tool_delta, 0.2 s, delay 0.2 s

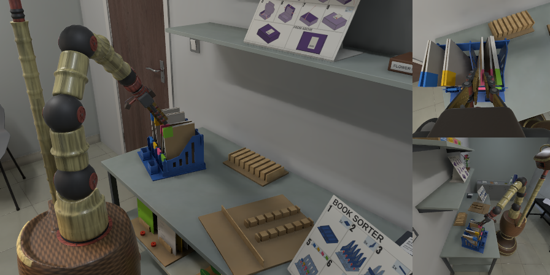R -208 669 1562, 48 84 26, 40 5 -91, 13. Base. Camera 917, 0 44 90, 100 1 0

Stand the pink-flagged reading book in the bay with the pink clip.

R473498439501500500541 B500500500
